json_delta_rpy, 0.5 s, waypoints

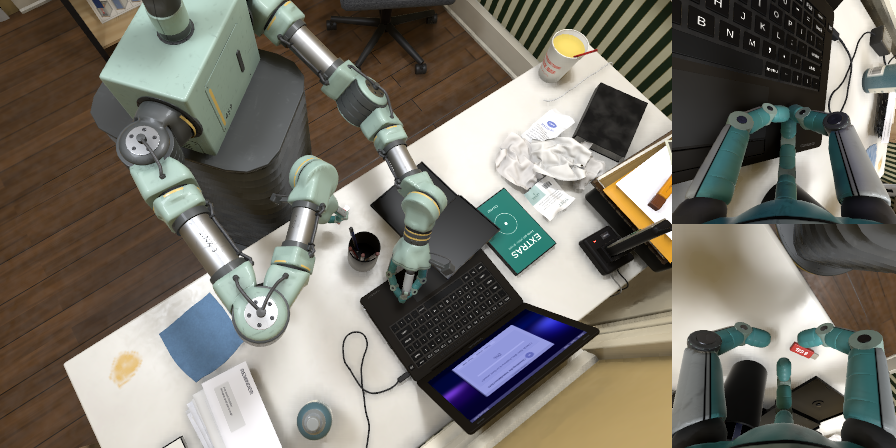R 337 -155 54, 0 0 -100, 30 95 0, 34, tips 0 -25 133, 21 12 132, -22 12 132. L 581 -263 26, 9 -69 -71, 8 -71 70, 2, tips 0 13 146, 7 3 143, -6 3 142. Base. Camera 490 -482 1065, -10 31 -95, 95 30 -1

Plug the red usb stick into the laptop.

{"right": {"position": {"x": 37.8, "y": 27.0, "z": -45.0}, "rotation": {"roll": -0.3, "pitch": 0.4, "yaw": 1.0}, "thumb": {"thumb_x": 0.0, "thumb_y": 0.2, "thumb_z": -0.1}, "index": {"index_x": 0.2, "index_y": -0.4, "index_z": 0.4}, "middle": {"middle_x": 0.6, "middle_y": 0.3, "middle_z": 0.3}}, "left": {"position": {"x": -0.6, "y": 0.7, "z": -9.9}, "rotation": {"roll": 0.5, "pitch": 0.4, "yaw": 0.1}, "grip": 0.00, "thumb": {"thumb_x": 0.0, "thumb_y": -3.8, "thumb_z": -1.8}, "index": {"index_x": -1.0, "index_y": -6.0, "index_z": 2.1}, "middle": {"middle_x": 3.1, "middle_y": -7.8, "middle_z": 2.3}}}
